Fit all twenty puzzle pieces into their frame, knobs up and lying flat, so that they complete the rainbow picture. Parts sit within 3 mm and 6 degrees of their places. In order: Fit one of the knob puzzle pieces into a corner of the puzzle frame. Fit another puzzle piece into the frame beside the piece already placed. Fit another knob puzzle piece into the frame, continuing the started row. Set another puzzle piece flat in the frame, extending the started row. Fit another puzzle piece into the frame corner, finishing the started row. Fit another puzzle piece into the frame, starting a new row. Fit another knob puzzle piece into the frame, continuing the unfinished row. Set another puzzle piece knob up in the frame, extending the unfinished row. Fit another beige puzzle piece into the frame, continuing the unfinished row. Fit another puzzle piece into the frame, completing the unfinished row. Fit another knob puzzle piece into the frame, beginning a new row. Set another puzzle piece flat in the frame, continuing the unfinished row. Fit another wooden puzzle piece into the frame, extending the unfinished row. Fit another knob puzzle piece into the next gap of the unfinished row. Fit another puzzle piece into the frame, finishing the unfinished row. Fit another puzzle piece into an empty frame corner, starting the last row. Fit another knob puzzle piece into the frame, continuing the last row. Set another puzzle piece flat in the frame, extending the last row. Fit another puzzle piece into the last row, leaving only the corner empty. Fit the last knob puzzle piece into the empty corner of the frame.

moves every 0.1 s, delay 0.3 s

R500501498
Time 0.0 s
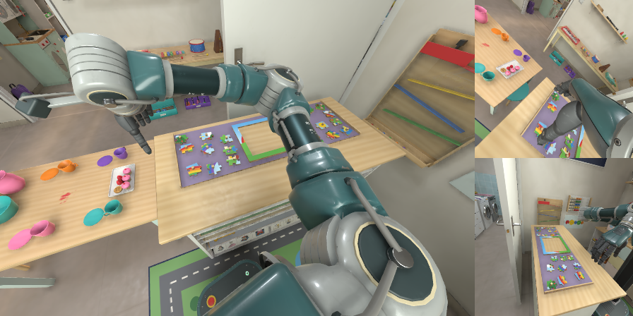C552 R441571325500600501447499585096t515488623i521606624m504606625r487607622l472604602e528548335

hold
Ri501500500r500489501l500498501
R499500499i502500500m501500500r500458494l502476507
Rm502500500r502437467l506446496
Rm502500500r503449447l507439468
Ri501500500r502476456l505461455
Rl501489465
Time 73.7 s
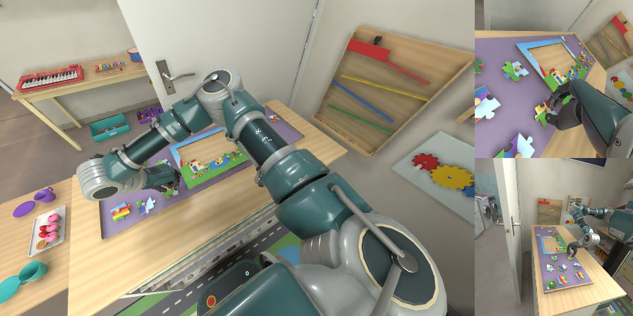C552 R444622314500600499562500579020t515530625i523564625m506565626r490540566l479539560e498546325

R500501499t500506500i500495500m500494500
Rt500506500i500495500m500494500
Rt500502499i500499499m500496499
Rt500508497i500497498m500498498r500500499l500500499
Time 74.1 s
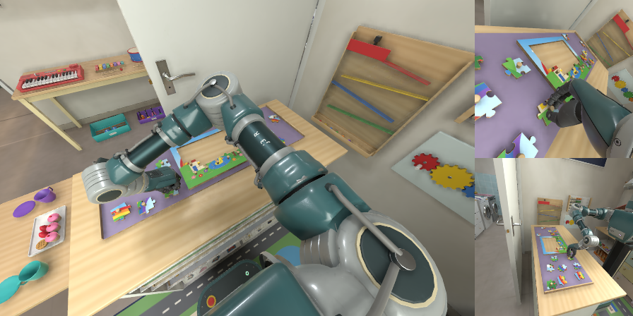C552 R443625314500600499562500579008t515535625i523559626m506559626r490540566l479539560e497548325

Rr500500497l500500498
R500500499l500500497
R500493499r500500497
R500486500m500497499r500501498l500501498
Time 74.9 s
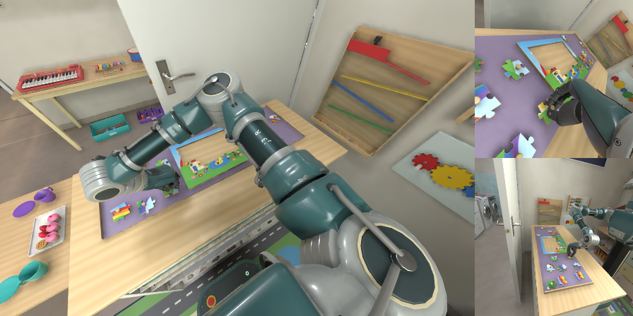C552 R444622314500600499562501579003t515538625i524557625m506556625r490540562l479539557e498547325

R514498518500472500500t501506499r500501499l500500499e535485512
R516500520499469500500e541489512
R517500521499467500500e547489511
R517501521500467501500e551490509
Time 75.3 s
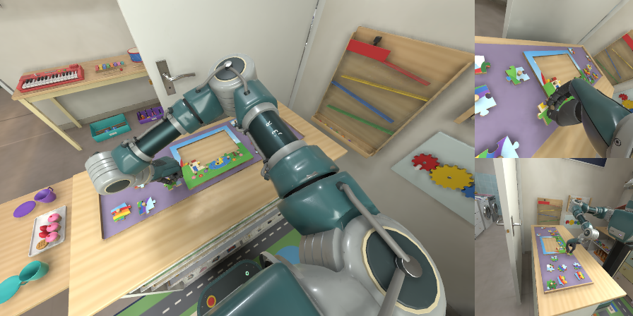C552 R447617319500600500541500591003t515538625i524557625m506556626r490541562l479540556e506540329

R516501520500467501500e553493506
R515501520500467501500e555496503
R515501521499467501500e557499500
R516500521499467501500e555499496
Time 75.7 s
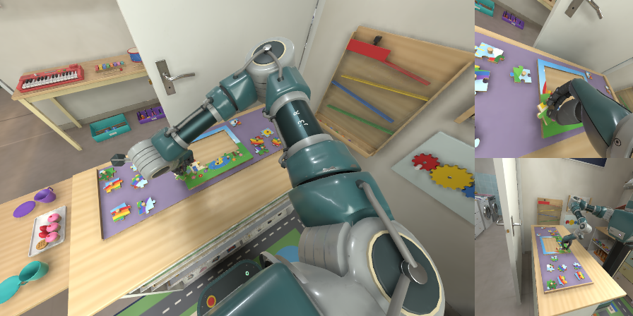C552 R454616328500600499494501600003t515538625i524557625m506556626r490542561l478540555e526536333

R516500521500467501500e550501493
R515500520500468501500e547508492
R513500517500473501500e536510493
R510501514500479501500e526507494
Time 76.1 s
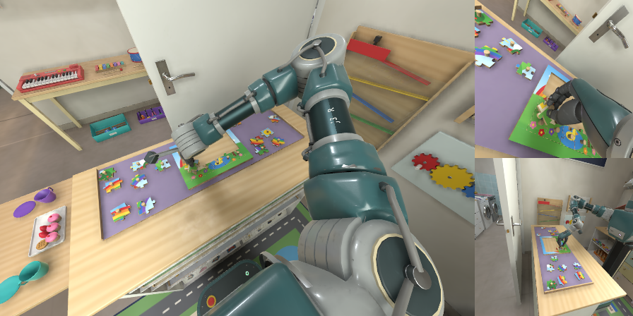C552 R462616339501600499441501581003t515538625i524557625m506556626r490542561l478540555e554535333

R506505509500486500500e514508497
R503508504500492500500e508510499
R501509501
R501509499500499500500
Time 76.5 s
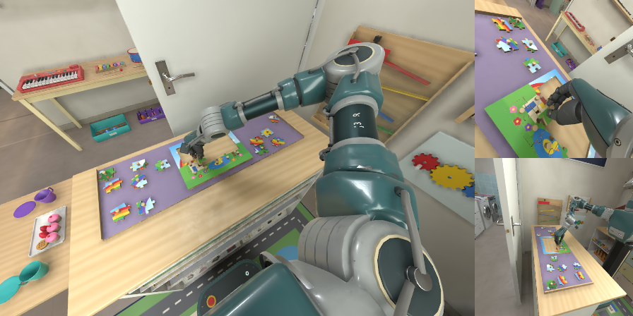C552 R467616347500600500416500554003t515538625i524557625m506556626r490542561l478540555e565538330

R500506498
Rt502506498
hold
hold
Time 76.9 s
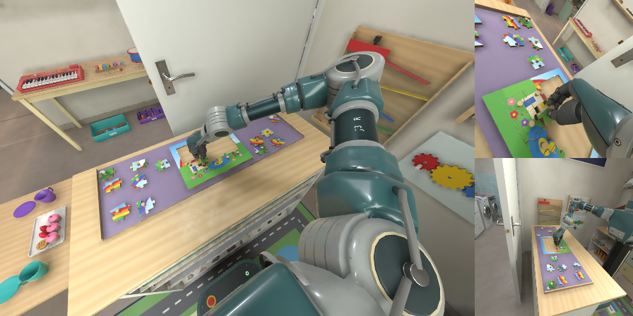C552 R468620348500600500413500549003t515538625i524557625m506556626r490542561l478540555e566541331

hold
hold
hold
hold
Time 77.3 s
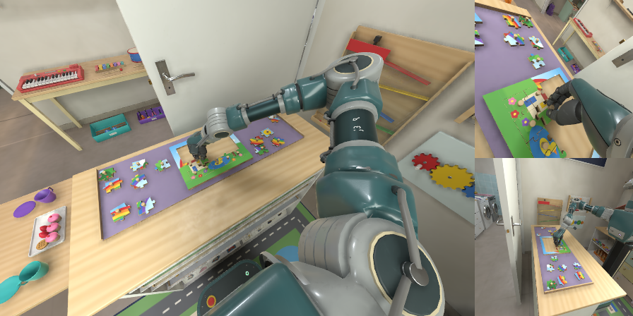C552 R468620348500600500413500549003t516538625i525557625m506555625r490542561l478540555e566541331

R501501498500499498500
R502502497500498498500
R501503498
R500503499
R500504499
R499504498
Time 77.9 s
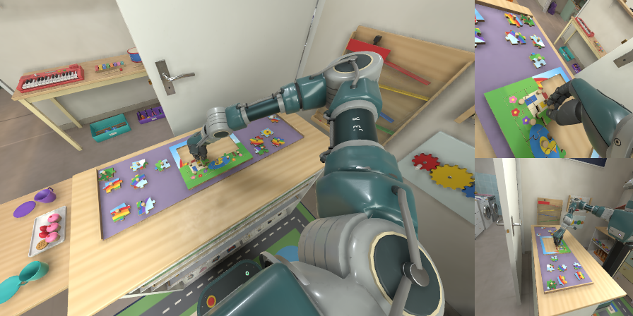C552 R468621347502600500412502548003t516538625i525557625m506555625r490542561l478540555e565541331

R499504498
R500505499
hold
R500503499t500506498i498496499
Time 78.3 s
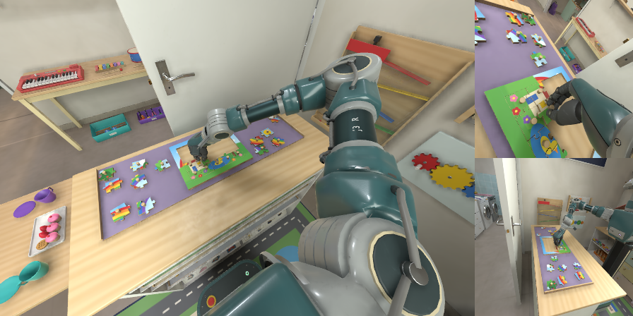C552 R468622347502600500412502548003t516538625i525557625m506555625r490542561l478540555e565541331

R500501499501500500500
hold
hold
hold
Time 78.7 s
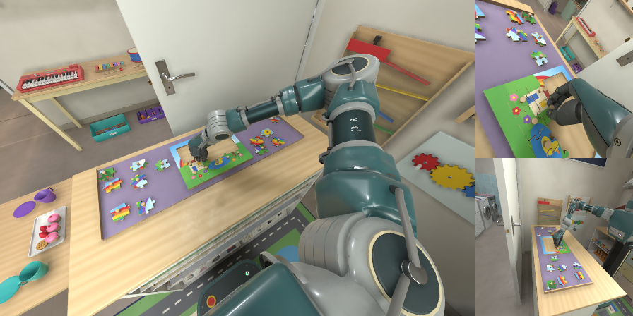C552 R468623347502600500412502548003t516539625i524558625m506555625r490542561l478540555e565542331

Rt500504499i500497499m500498499
Rt500501500i500499500m500499500
Rt500499500i500501500m500501500
Rt500499500i500502500m500502500
Rt500498500i500502500m500502500
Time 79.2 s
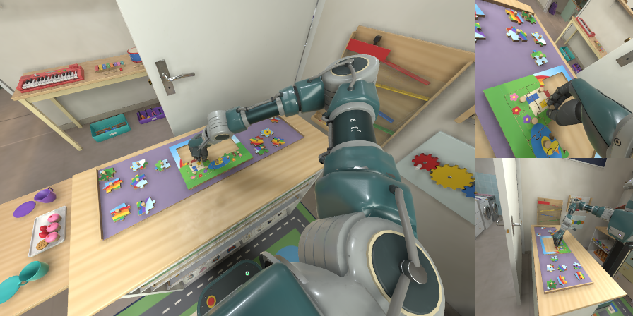C552 R468623347502600500412502548003t516538625i524558625m506555625r490542561l478540555e565542331

Rt500498500i500503500m500503500
Rt500494500i500506500m500506500r500500501l500500501
Rt500493500i500507500m500507500r500500502l500500502
Ri500503500r500498503
Rm500502500r500499503l500500502
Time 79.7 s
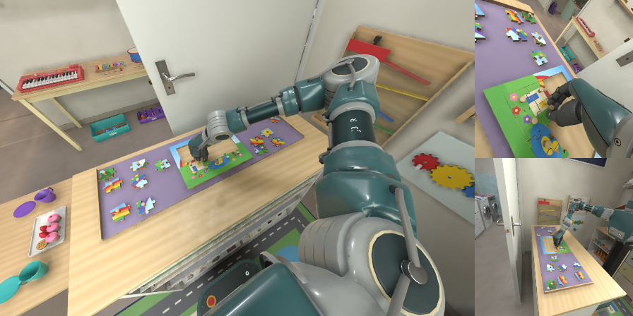C552 R468623348502600500412502548008t516536625i524560626m506558626r490542561l478540555e565542331

Ri500498500r500499503
Rl500500501
R500499498l501500501
R500492498500500501500
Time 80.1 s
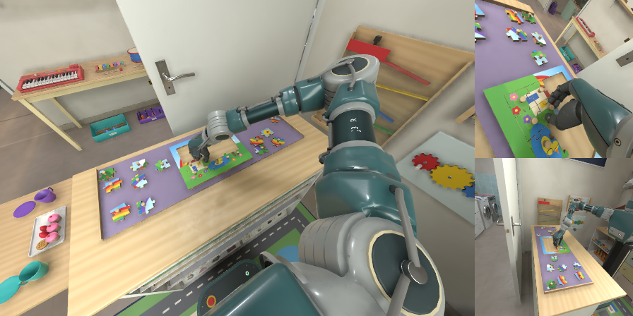C552 R468623348502600500412502548020t516529625i524565626m506564626r490540565l478540558e565542331

R499485498500500502500
R494486498500503501500l500499501
R486493497500507500500
R474498496500513500500
R465500495500519500500e459499510
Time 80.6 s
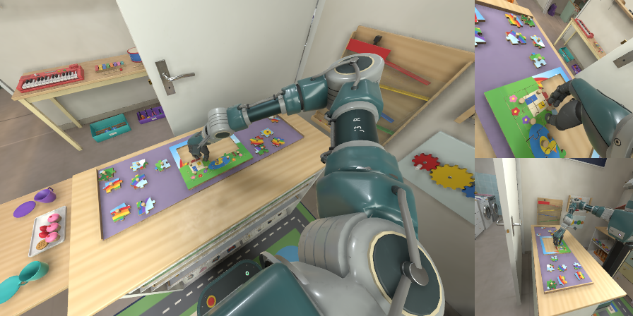C552 R468619347500600500413500549020t516529625i524564626m506564626r490540566l479540559e566541330

R458501494501524499500e446499510
R454500494501526499500e438501507
R452500493501526500500e435503502
R453500493501526500500e436504497
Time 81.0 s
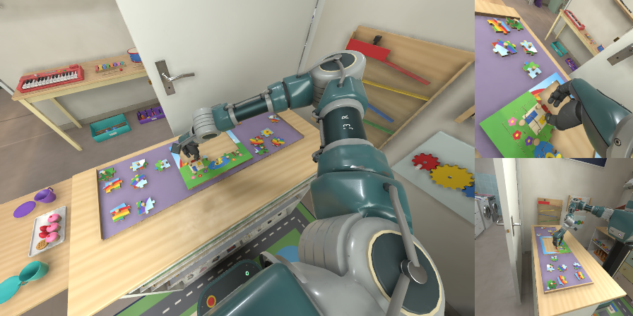C552 R456618346500600499426501567020t516529625i524564626m506564626r490540566l479539559e549540334

R460501494501522500500e443503493
R469501495501517500500e456504492
R480503497501512500500
R489505498500507500500
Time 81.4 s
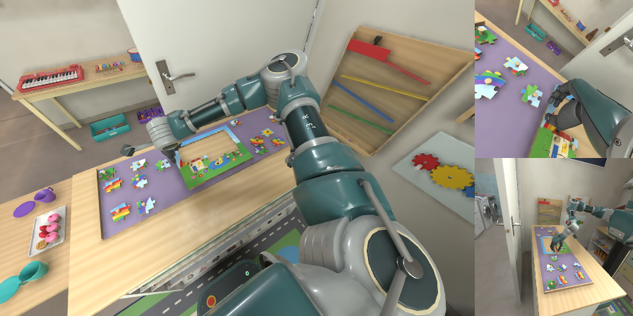C552 R436617343500600499457501590020t516529625i524564626m506564626r490540566l479539559e522542334

R496504498
hold
hold
hold
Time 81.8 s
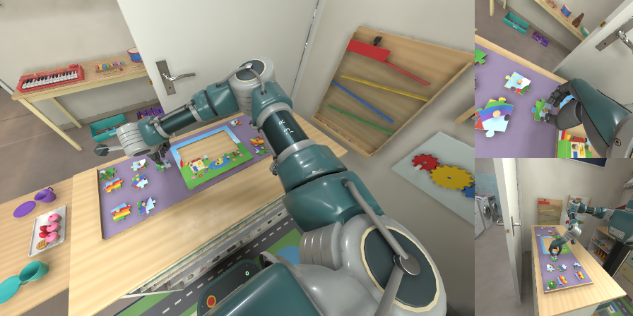C552 R428619343500600499471501596020t516529625i524564626m506564626r490540566l479539559e514544332

R499501499
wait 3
R500504499
R499508499
R499511499
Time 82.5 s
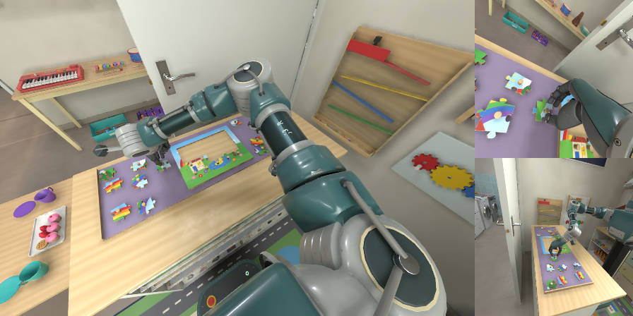C552 R428619342500600499471501596020t516529625i524564626m506564626r490540566l479539559e514544332

R500512499501500500500t499505500i500496500m500496500
R500510499t499507500i500494500m500494500
R500506498t499507500i500494500
Rt500507499i500494499m500494499
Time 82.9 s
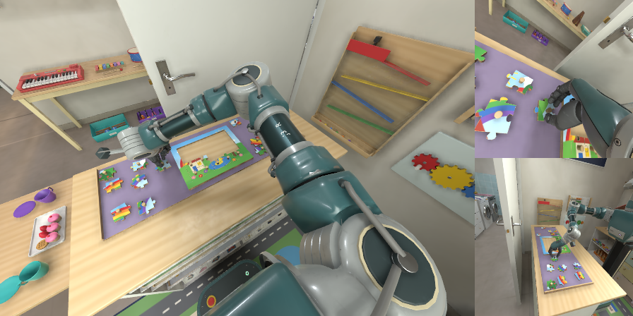C552 R428623343500600500471500596019t516530625i524563626m506564626r490540566l479539559e513547332

R500501499t500507500i500494500m500494500
Ri500495500m500497500
Rt500504498i499499499m500499499
Rt501506497m500498498r500501498l500500498
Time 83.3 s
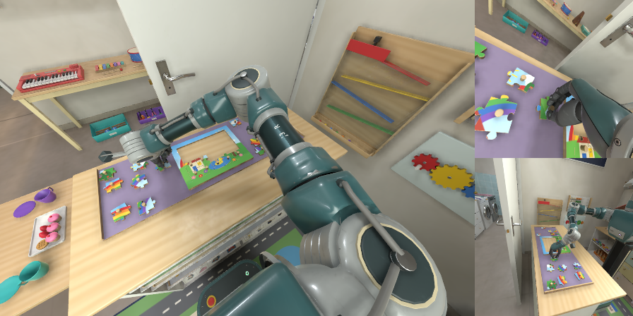C552 R428625342500600500471500596005t515537625i524556626m506557626r490540566l479539559e513548332

Rr500500497
Rt501505498l501500497
Ri499498500r500500497l501501498
R499496499
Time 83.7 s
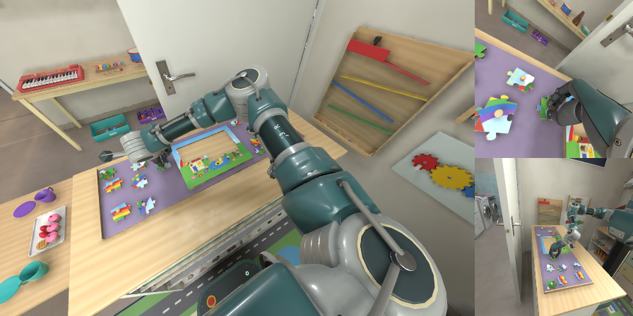C552 R428625343500600500471500596004t515538625i524556625m506557626r490541564l478539558e513548332

R499489499
R502484499500498500500e507487501
R508483500500494500500
R516486502500487500500
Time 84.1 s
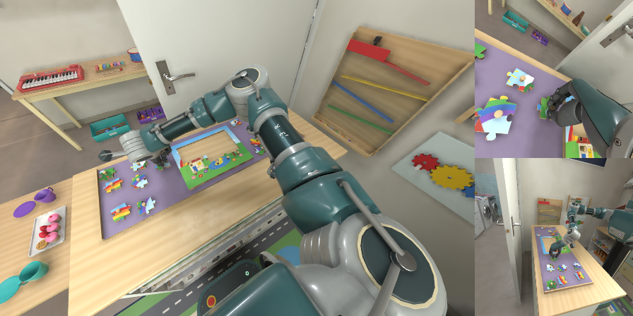C552 R428624343500600500471500596004t515538624i523556626m506557625r490540562l479540556e513548332

R524492504499479500500
R532497506499473500500t499504499i500498499r500501499l500500499e552494507
R537500507500469501500e559496504
R538501507500467501500e560496500
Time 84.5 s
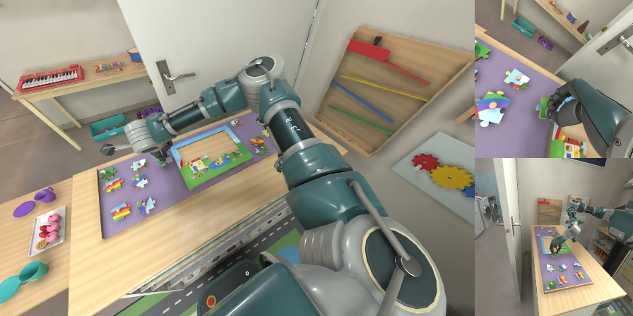C552 R433617344500600500458500591004t515538624i523556626m506557625r490540561l479540556e520543333

R538500507499466500500
R536501507499468500500
R532500506499472500500
R529500506499474500500
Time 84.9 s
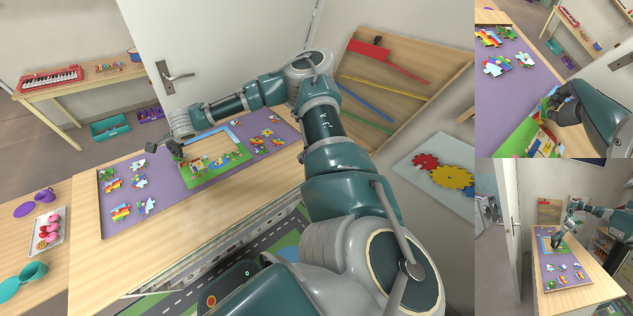C552 R451616348501600500417500556004t514537624i524556625m506557625r490541561l479540555e549540334

R528500506500474501500
R529500505500474501500e530526493
R529500505500474500500e526529493
R527501504500476500500e518522494
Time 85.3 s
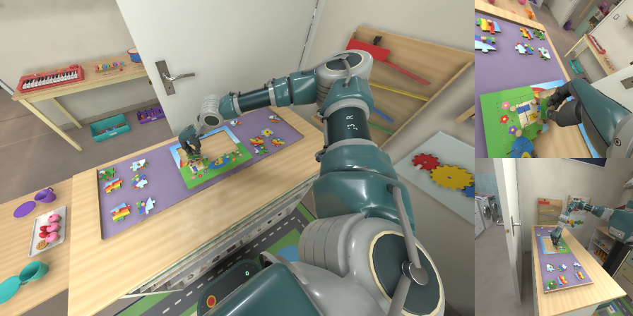C552 R463616351501600500403501524004t514537624i524556625m506557625r490541561l479540555e561540332

R521501503500480501500e511513496
R514504502500486501500
R508508501500492500500
R503511499
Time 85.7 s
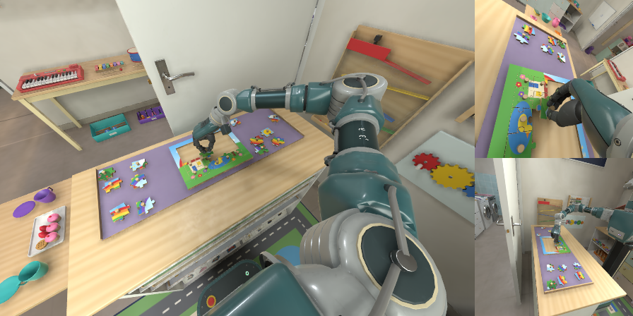C552 R475616353500600500401500489004t514537624i524556625m506557625r490541561l479540555e571550329

R500509499
hold
hold
hold
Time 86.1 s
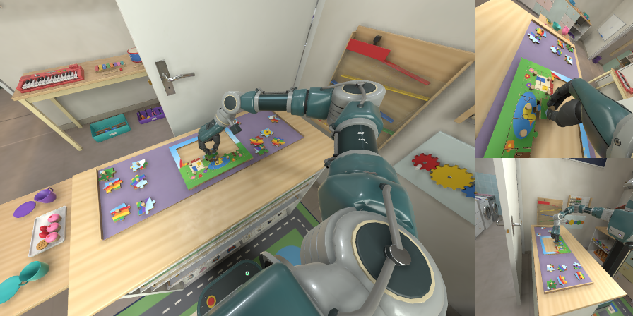C552 R478620354500600500402500478004t514537624i524556625m506557625r490541561l479540555e573553328

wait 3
R501501498
R502501497501500499500
R502502496502500499500
R501503497
hold
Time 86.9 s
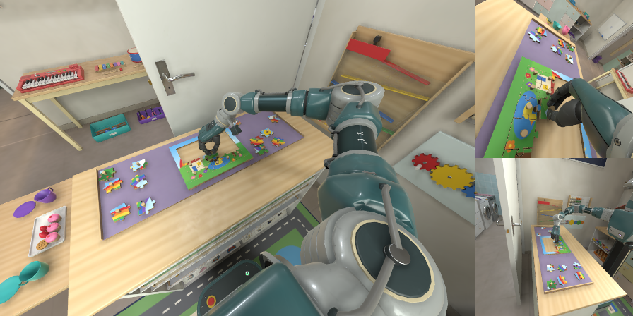C552 R478621354500600500402500479004t514537624i524556625m506557625r490541561l479540555e573554328

R500502499
R500502499
R500503499
R499504499
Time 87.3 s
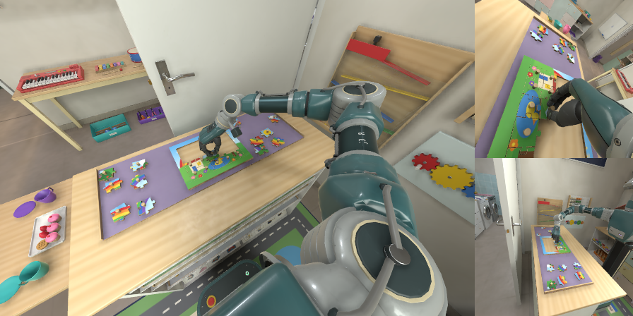C552 R479621354501600502402501479004t514537624i524556625m506557625r490541561l479540555e574554328

R499504499
R499505499
R500505499500499499500
R500505498
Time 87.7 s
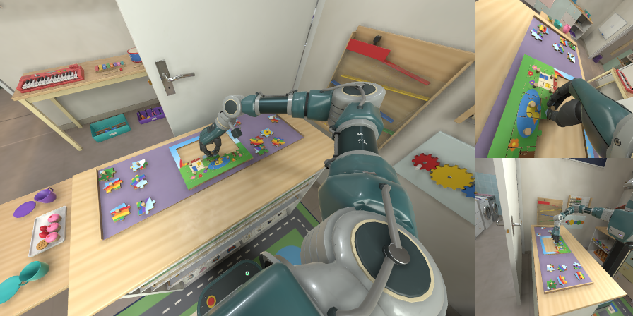C552 R479622354501600502402501479004t514538624i524556625m506557626r490541561l479540555e573554328

R500500498500500500500
hold
R500501498
hold
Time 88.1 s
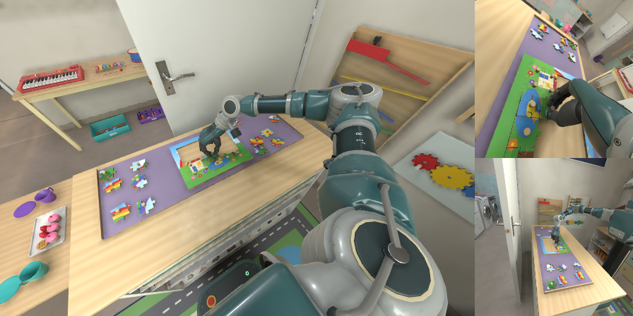C552 R478623354501600502402502478004t515538624i524556625m506558626r490541561l479540555e573554329

hold
hold
R500501498501500501500
R501499497504500503500
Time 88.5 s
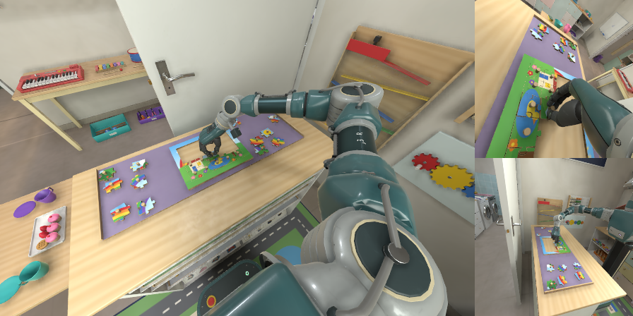C552 R479623354501600502402502478004t514538624i524556625m506558626r490541561l479540555e573554329

R501497496506500504500
R501498497504500503500
R500501498t501504499i500499500m500496498
R499503499
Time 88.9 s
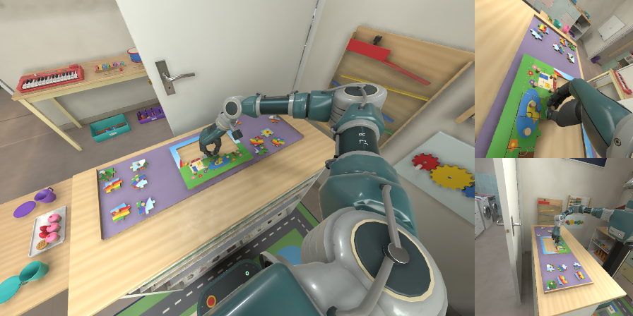C552 R479622354499600505402500478004t514538624i524556625m506558626r490541561l479540555e574554328

R499504499
R500505499
R500507499
R500501498
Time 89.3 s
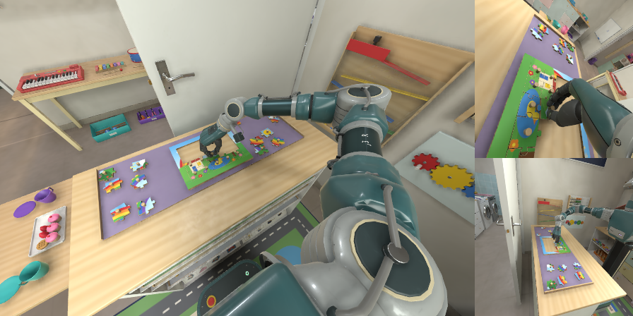C552 R479622354497600508402498478004t515538625i524556625m507558626r490541561l479540555e576554327

hold
hold
hold
hold
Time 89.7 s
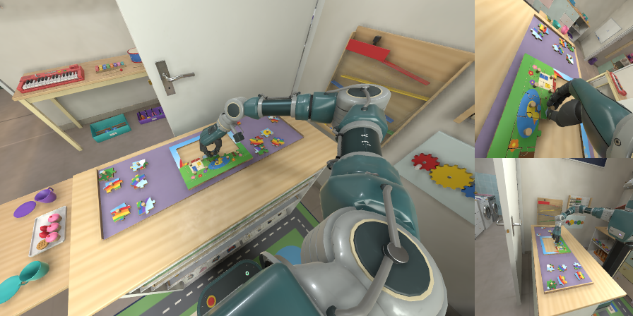C552 R479622354497600508402499478004t515538625i524556625m507558626r490541561l479540555e576555327

hold
R500500498500501500500
R499499498500502500500
R499499499
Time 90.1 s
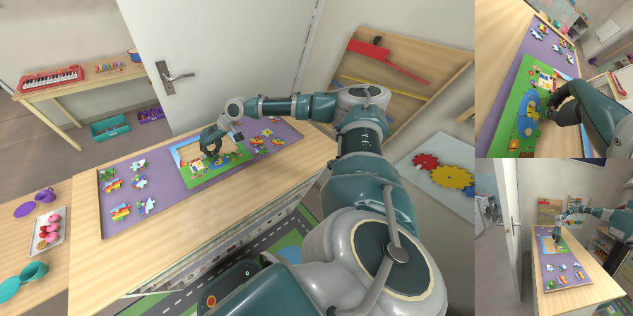C552 R479622354497600508402499478004t515538625i524556625m507558626r490541561l479540555e576555327

hold
R499501499
R499503499
R500504499
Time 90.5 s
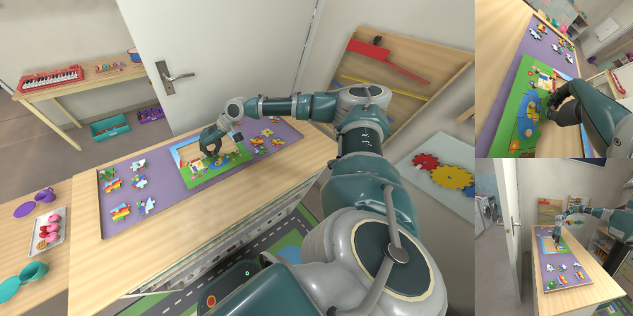C552 R479622353497600508402499480004t515538625i524556625m507557625r490541561l479540555e576554327

R500505499
R500506499
R500506498
R500500499
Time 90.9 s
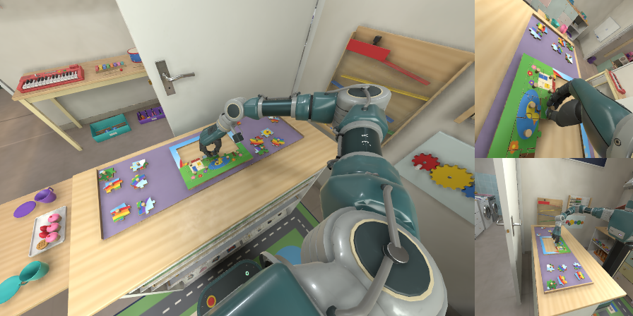C552 R479622354497600508402498480004t515538625i524556625m507558626r490541561l479540555e576555327

R500501498
R500501498
hold
hold
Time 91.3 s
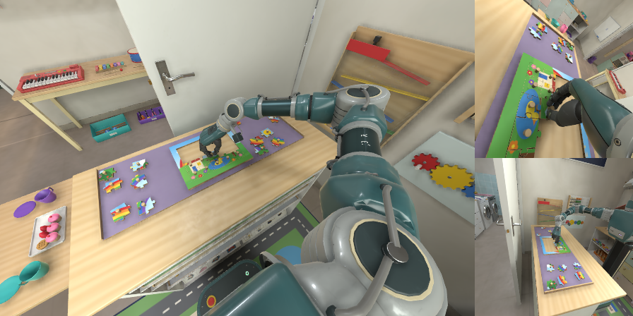C552 R478622354497600508402499480004t515538624i524556626m507558626r490541561l479540555e576555327

hold
hold
R501502497503500502500
R501502496507500505500
R501502496506499505500
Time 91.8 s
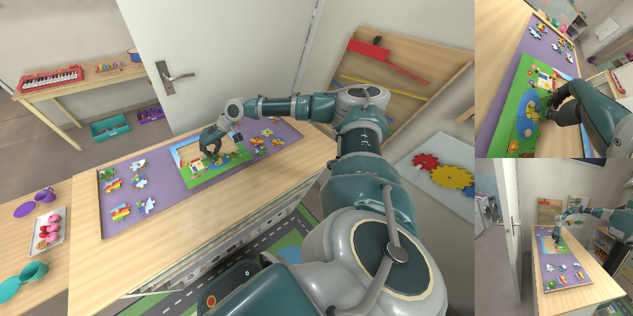C552 R478622354497600508402498480004t515538624i524556626m507558626r490541561l479540555e576555327

R500502497503499502500
hold
R500502497
R501502497
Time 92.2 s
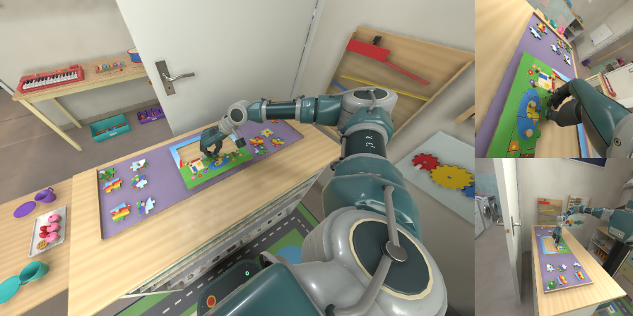C552 R478622354491599515402494479004t515538624i524556625m507558626r490541561l479540555e579555326

hold
R501502498
hold
R501502499
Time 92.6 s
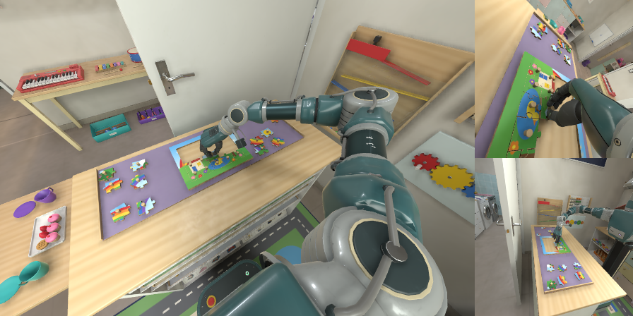C552 R479622353491598515402495479004t515538624i524556625m507558626r490541561l479540555e579555325

hold
hold
R500502498
hold
